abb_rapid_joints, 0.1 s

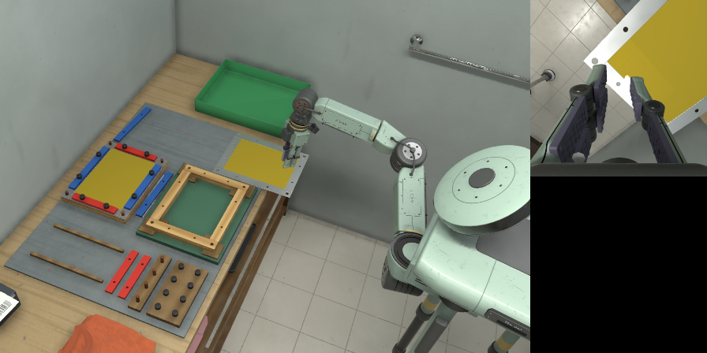R joints 71 113 -89 77 -62 92 132, 738 -258 137, 6 12 -99, 83 -56 -2, 24. Torso joints 572. Base. Camera 237 1009 1457, 29 -63 -72, -86 -50 10
MoveAbsJ [71.2,112.8,-88.7,77.4,-61.5,91.8,132.5], vmax, fine, tool0;
g_MoveTo 24.0;
Set_torso [572.0];
Set_base [0.0,0.0,0.0];

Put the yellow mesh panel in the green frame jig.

MoveAbsJ [79.2,106.2,-83.6,82.5,-53.9,83.6,140.3], vmax, fine, tool0;
Set_base [-0.2,-0.1,0.0];
